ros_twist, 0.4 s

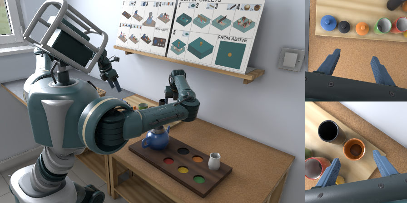R 626 -30 95, 29 30 -91, 73 -68 0, 72. L 429 226 175, 37 -8 -93, -18 -98 1, 68. Base. Camera -341 -762 631, 67 62 -40, 68 -73 1

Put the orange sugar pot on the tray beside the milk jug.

right_twist: {linear: {x: 0.007, y: 0.013, z: -0.005}, angular: {x: 0.00, y: 0.00, z: 0.00}}
right_gripper: {position: 0.072}
left_twist: {linear: {x: 0.000, y: 0.000, z: 0.000}, angular: {x: 0.00, y: 0.00, z: 0.00}}
left_gripper: {position: 0.068}
cmd_vel: {linear: {x: 0.000, y: 0.000}, angular: {z: 0.000}}
